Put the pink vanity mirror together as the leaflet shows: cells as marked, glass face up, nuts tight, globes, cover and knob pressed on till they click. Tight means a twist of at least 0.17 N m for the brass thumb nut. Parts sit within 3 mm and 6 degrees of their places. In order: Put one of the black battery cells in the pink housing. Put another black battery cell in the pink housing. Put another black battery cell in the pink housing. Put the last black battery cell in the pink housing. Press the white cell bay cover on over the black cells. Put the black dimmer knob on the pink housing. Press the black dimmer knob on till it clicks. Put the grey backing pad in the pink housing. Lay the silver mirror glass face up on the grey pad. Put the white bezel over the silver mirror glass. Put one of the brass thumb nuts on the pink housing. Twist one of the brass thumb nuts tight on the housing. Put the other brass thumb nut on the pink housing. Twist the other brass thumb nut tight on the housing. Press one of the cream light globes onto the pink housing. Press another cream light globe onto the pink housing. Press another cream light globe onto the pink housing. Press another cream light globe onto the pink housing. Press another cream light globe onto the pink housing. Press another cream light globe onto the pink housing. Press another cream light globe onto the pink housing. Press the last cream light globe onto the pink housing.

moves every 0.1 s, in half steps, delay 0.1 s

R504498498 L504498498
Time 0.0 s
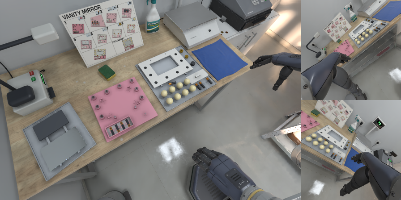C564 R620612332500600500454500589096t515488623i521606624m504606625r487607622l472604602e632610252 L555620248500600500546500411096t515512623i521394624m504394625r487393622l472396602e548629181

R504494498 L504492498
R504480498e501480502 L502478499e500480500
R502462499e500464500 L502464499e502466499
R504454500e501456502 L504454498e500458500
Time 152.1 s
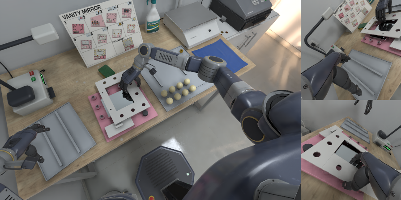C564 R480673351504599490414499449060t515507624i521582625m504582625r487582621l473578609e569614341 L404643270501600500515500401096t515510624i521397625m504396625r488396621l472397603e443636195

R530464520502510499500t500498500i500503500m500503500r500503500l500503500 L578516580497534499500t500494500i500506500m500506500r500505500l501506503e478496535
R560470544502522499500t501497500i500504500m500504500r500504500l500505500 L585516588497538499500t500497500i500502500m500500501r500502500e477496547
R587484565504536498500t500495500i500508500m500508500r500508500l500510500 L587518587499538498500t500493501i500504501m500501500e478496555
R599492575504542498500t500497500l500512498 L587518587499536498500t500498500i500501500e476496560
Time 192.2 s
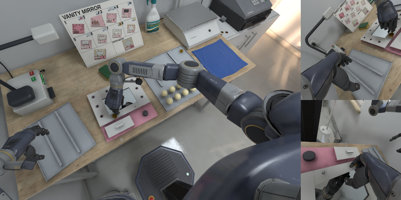C564 R467671318500600500474500404023t515520625i515572626m507544574r490541566l478539559e544612332 L402642268500600501518501402074t515498625i521409626m504409625r487408622l472406608e442630187

R489500468
R480500478
R477498492
R474498500
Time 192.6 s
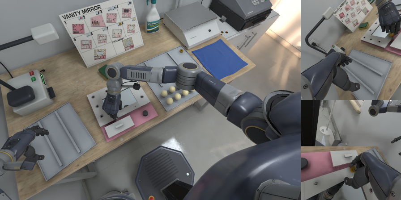C564 R464672312501600500474500403023t515520625i516572625m507544574r490541566l478539559e543613331 L402642268500600501518501402074t515498625i521409626m504409625r487408622l472406608e442630187

R475498508i498500500
R482498514i498497500
R490498522i499495500
R498498525
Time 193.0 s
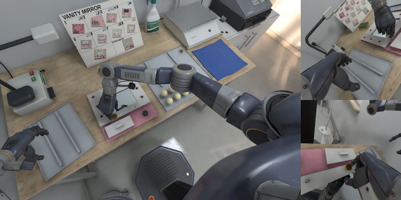C564 R459672314501600500474500403026t515520624i514578626m507544574r490541566l478539559e537611328 L402643268500600501518501402074t515498625i521409626m504409625r487408622l472406608e441630187

R506498524i501493499
R513498525i501492499
R526498526i502492499
R536498519i502493499e529500522
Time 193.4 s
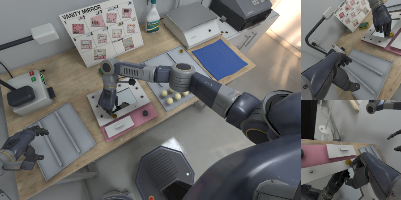C564 R459671319500600500474500404024t515520624i514573625m507544574r490541566l478539559e536610327 L402642268500600501518501402074t515498625i521409626m504409625r487408622l472406608e441630187

R539498501i501499500
R535498481i500503501
R521500467
R503498462
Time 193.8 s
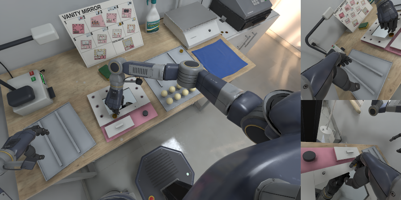C564 R467671318500600500474500404023t515520625i515572626m507544574r490541566l478539559e544612332 L402642268500600500518500402074t515498625i521409626m504409625r487408622l472406608e442630187

R489498468
R478500479
R475498493
R475498502i498502500
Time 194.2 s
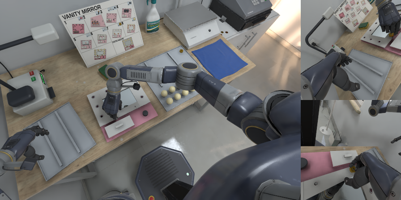C564 R464671312501600500474500403023t515520625i516573626m507544574r490541566l478539559e543613331 L402642268500600501518501402074t515498625i521409626m504409625r487408622l472406608e442630187

R478498509i498499499
R482498514
R489498520i499495499
R497498523i500493499
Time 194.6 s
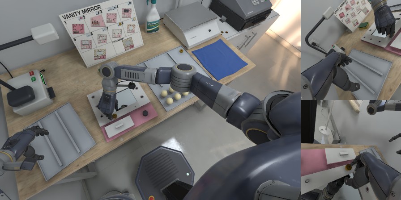C564 R459671314501600500474500403026t515520624i514578625m507544574r490541566l478539559e537611328 L402643268500600501518501402074t515498625i521409626m504409625r487408622l472406608e441630187

R507498525
R514498527i501493499
R526498526i502492499
R536498519
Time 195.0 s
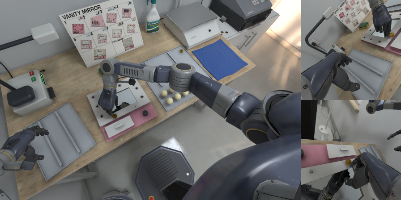C564 R459671319500600500474500404024t515520624i514573625m507544574r490541566l478539559e536610327 L402643268500600501518501402074t515498625i521409626m504409625r487408622l472406608e441630187

R539498501i500500501e537508526
R536500482i500503501e538510523
R521500467e524510510
R503498462
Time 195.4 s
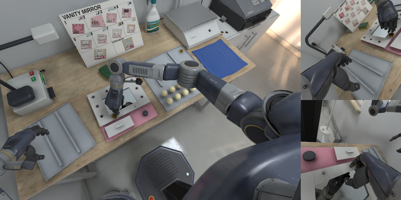C564 R467672318500600500474500404023t515520625i515572625m507544574r490541566l478539559e544612332 L402642268500600500518500402074t515498625i521409626m504409625r487408622l472406608e441631187

R487498469i500501500
R478500479
R477498492
R475498498i498503500
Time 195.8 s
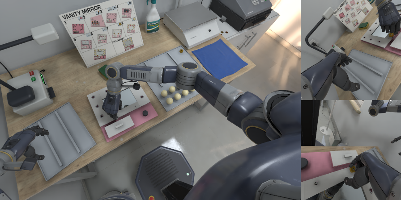C564 R464672312501600500474500403022t515520624i517571625m507544574r490541566l478539559e542613331 L402642268500600501518501402074t515498625i521409626m504409625r487408622l472406608e442630187

R477498488
R482498479i497502500
R496498484
Ri500499500
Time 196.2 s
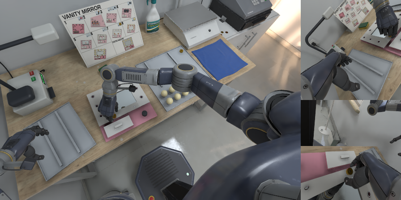C564 R459672309501600500474500403024t515520624i514574625m507544574r490541566l478539559e538612328 L402643268500600501518500402074t515498625i521409626m504409625r487408622l472406608e442630187

hold
R504498498
R502500499500498500500t500505500i500496500
R498500501500486500500i500495500
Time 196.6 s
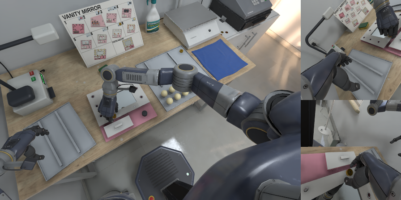C564 R460671309500600500474500403024t515520624i515573625m507544574r490541566l478539559e539612328 L402642268500600501518501402074t515498625i521409626m504409625r487408622l472406608e442630187

R496502500500474500500t500505500i500495500
R497500499500472500500t500505500i500495500
R502498499500476500500t500504500i500495500
R504498498501486502500t500505500i500495500
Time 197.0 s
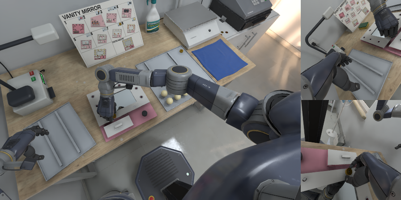C564 R459672309500600500491500400014t515527625i515567625m507544574r490541566l478539559e532610324 L402643268500600501518501402074t515498625i521409626m504409625r487408622l472406608e442630187

Rt500505500i501495500
R504498500500502500500t500499500i501497500
R504498500500506500500t501510497i502489497m500500499r500500499l501500499
R504500498500510500500t502521492i503479492m500500497r500500497l501500497
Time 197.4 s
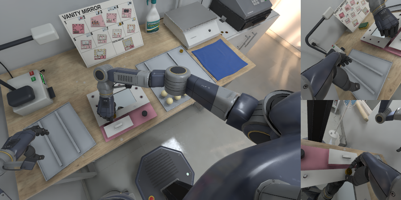C564 R459672309500600500494500400010t515529625i515565626m507544574r490541566l478539559e530609322 L402642268500600501518501402074t515498625i521409626m504409625r487408622l472406608e442630187

R504500500500516500500t503529488i505471487
R504498500500522500500m500500497r500500497l501500497e519504520
R502498499500526500500m500500497r500500497
R502498499500532500500t506528489m500500497l500500498
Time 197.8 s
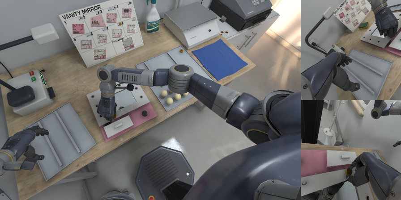C564 R459672309500600500481500402007t513531624i515563625m507544570r490541562l479539556e534611326 L402642268500600501518501402074t515498625i521409626m504409625r487408622l472406608e442630187

R502498499501538502500m500500497r500500497l500500498
R502498499501544502500
R502498499498544501500m500500497r500501497l500501498
R502496499498528501500
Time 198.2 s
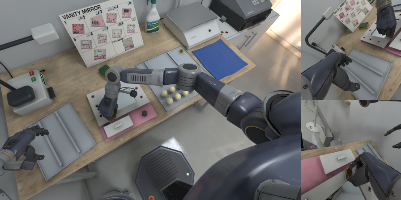C564 R459672309500600500453500412007t512531624i515563625m507544567r490540559l479540554e543614331 L402642268500600501518501402074t515498625i521409626m504409625r487408622l472406608e441630187

Rt508529488i505473488m500500497l500501498
Rr499501498
R502498499500502500500
hold
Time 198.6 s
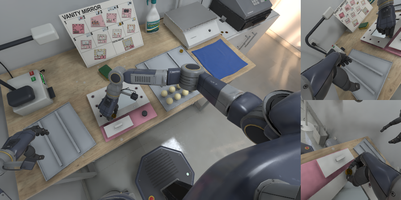C564 R459672309500600500446500416007t512531624i517563625m507544564r490542556l478541551e547616332 L402642268500600501518501402074t515498625i521409626m504409625r487408622l472406608e441630187

Rt509529488m500501499r500501499l500501499
R502498499501504502500
R502498499501522502500e517500510
R502498499500540500500
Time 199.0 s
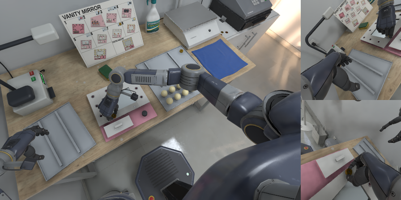C564 R459672309500600500443500418008t512531624i517562625m507545563r490543555l478542550e547616332 L402642268500600501518501402074t515498625i521409626m504409625r487408622l472406608e441630187

R502498499500548500500t511529488
R502498499500548500500
R502498499500530500500
hold
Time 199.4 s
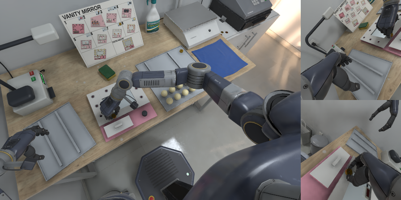C564 R459672309500600500419500441008t512531624i517563625m507545563r490543555l478542550e554617335 L402642268500600501518501402074t515498625i521409626m504409625r487408622l472406608e442630187

hold
R502498499501514502500t513529488e508494508
R503498501501528502500
R504498500500530500500
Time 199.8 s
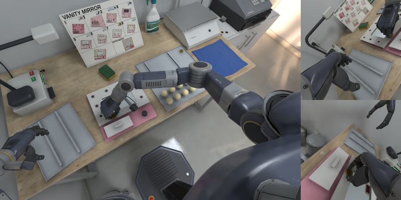C564 R459672309500600500415500448008t511531624i517562625m507545563r490543555l478542550e556617336 L402643268500600501518500402074t515498625i521409626m504409625r487408622l472406608e441630187

R502498499500528500500t515530488
R502498499500518500500
R502498499500508500500
hold
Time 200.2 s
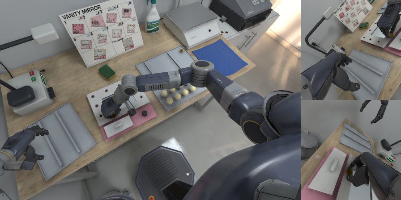C564 R459672309500600500408500462008t511531624i518562625m507545563r490543555l478542550e558617337 L402642268500600501518501402074t515498625i521409626m504409625r487408622l472406608e441630187

Rt517530487i503474489
R503498501500504500500
R503498501500514500500
R505498496500526500500i505475490
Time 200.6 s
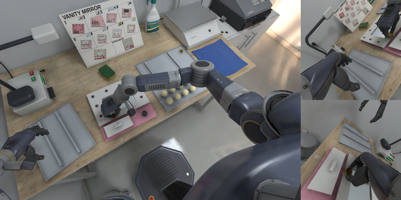C564 R458672311500600500406500465007t517532624i515562625m507545563r490543555l478542550e558617337 L402642268500600501518500402074t515498625i521409626m504409625r487408622l472406608e441630187

R506498489500530500500t508528488
R505498487498528501500e501498502
R504496483498516501500t505526489i504479491e498498501
Rt495518492i503485492
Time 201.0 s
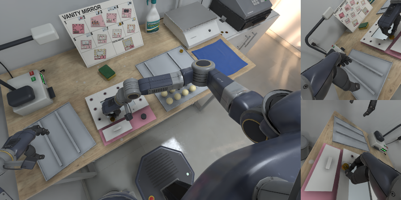C564 R459672310500600500401500483000t525543621i517550621m507545563r490543555l478542550e560617338 L402642268500600501518501402074t515498625i521409626m504409625r487408622l472406608e441631187

Rt494518492i503484492
Rt491489504i498508505m499498512r500498511l501497509
hold
Ri499505504
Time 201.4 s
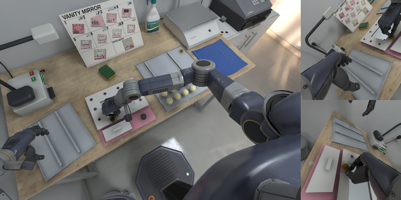C564 R459672310500600500401500484000t519540623i517551624m506543569r490541562l479539555e559616338 L402642268500600501518500402074t515498625i521409626m504409625r487408622l472406608e441631187

Rt498496501i500499501m500501502r500500502
R504496498t500497500i499508500
R504486498t500489500i498523499
R504478498t500487500i499527498
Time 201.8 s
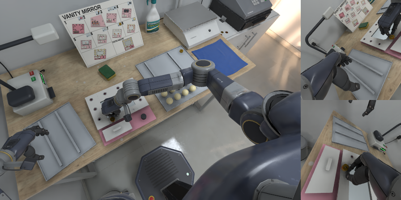C564 R459671310500600500401500484003t515532624i516557625m506544574r490541566l479539559e559616338 L402642268500600501518500402074t515498625i521409626m504409625r487408622l472406608e441631187

R503476501i500518498
R503480501i500502500
R502488499i500496502
Ri500495501
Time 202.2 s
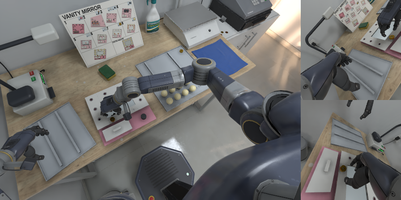C564 R459667310500600500401500484025t515520625i515577624m506544574r490541566l479539559e559615338 L402642268500600501518501402074t515498625i521409626m504409625r487408622l472406608e441631187

R504498498
hold
R502500495500496500500t500501500
R498506481500486500500t500509498i500493499m500500499r500500499l500500499
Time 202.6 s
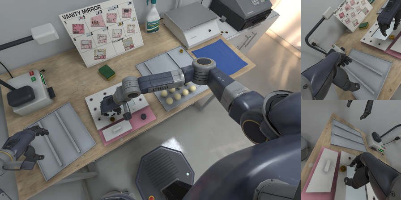C564 R459667309500600500401500484024t515520625i515574625m506544574r490541566l479539559e559614338 L402642268500600501518501402074t515498625i521409626m504409625r487408622l472406608e441631187

R496514471500480500500t500501500i499500500m500500501r500499500l500501500
R499522477500484500500t501509499i501491499m500500499r500500499l500500499
R502526488501492502500t500499500i500500501m500500501r500500501l500500501
R503516497t500497501i500501501
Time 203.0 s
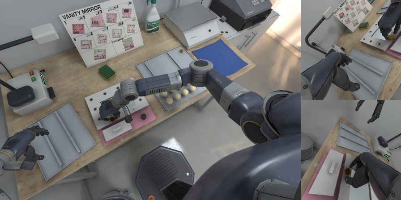C564 R458671305500600500404500473014t515527624i516568625m506544574r490540565l478539559e557616337 L402642268500600501518501402074t515498625i521409626m504409625r487408622l472406608e441631187

hold
R503498501500500500500
hold
hold
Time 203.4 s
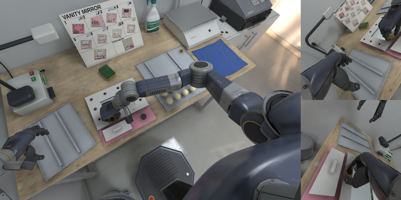C564 R458672305500600500404500472020t515522625i515571626m506544575r490540566l478539560e557617336 L402642268500600501518501402074t515498625i521409626m504409625r487408622l472406608e441631187

R502498499t500507500i500494500
R502498499500498500500
Rt500507500i500493500
R502498499t500506500i500493500
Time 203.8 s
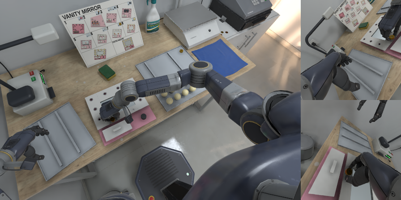C564 R458672305500600500404500471012t515528625i515566626m506544575r490540566l478539560e557617336 L402642268500600501518501402074t515498625i521409626m504409625r487408622l472406608e441631187

Rt500506498i500493498
Rt502519493i503481493m500500497r500500497l501500498
Rt503531487i506470486
Rt504535485i507467484m500500497r500500497l501500497
Rt503535485i507467484m500500497r500500497
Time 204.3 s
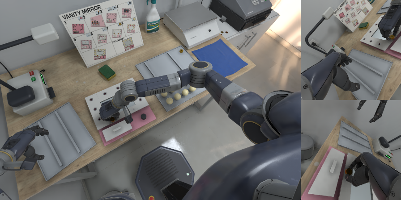C564 R458672305500600500404500471008t516530624i515563625m506544572r490540564l479539558e557617336 L402642268500600501518501402074t515498625i521409626m504409625r487408622l472406608e441631187

Rm500500497r500500497l501500497
Rm500500497r500500497
Rm500500497r500500497l500500498
Rm500500497l500500498
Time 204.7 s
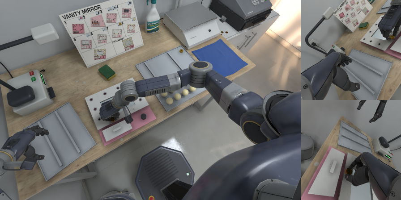C564 R458672305500600500404500471008t517530624i515563625m506544569r490540561l479539555e557617336 L402642268500600501518501402074t515498625i521409626m504409625r487408622l472406608e441631187

Rt502534485m500500497r500501497l500501498
R503496497
Rt501534485m500500497l500501499
hold
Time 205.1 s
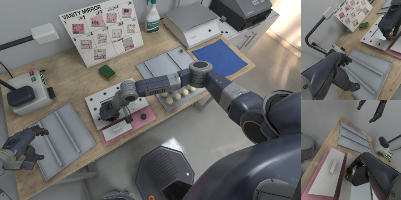C564 R458672305500600500404500472008t517530624i515563625m507544565r490541558l479540552e557617336 L402642268500600501518500402074t515498625i521409626m504409625r487408622l472406608e441631187

Rm500501498r499501499l500501499
hold
hold
R503496497500516500500r500502499l500501499e499494503
R503496497500530500500
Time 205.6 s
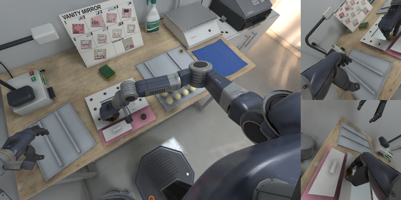C564 R458672305500600500404500472008t516530624i515563625m507545563r490542557l478541551e557617336 L402642268500600501518500402074t515498625i521409626m504409625r487408622l472406608e441631187

R503496497500536500500
R504496498500536500500
R502496499501536502500
R502496499501534502500t507530487i506470486
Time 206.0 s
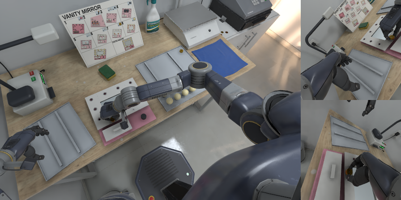C564 R458672304500600500400500497008t511531624i515563625m507545563r490543556l478542551e557618336 L402642268500600501518501402074t515498625i521409626m504409625r487408622l472406608e441631187

R503496501500522500500t508523492i504478491m500500499r500500499
Rt509516496i503485495
Rt510518495i503483494
Rt510522493i503480493m500500501
